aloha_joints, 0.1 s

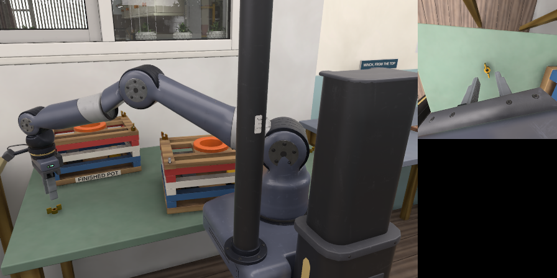R joints -58 74 29 -1 77 127, 411 564 71, 1 -1 -100, 93 36 0, 37. Torso joints 499. Base. Camera -546 417 549, 88 -33 -34, -35 -94 0
[-1.017, 1.295, 0.508, -0.009, 1.338, 2.223, 0.33, 0.499, 0.000, 0.000, 0.000]

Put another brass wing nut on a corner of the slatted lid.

[-1.018, 1.333, 0.514, -0.012, 1.294, 2.228, 0.33, 0.499, 0.000, 0.000, 0.000]
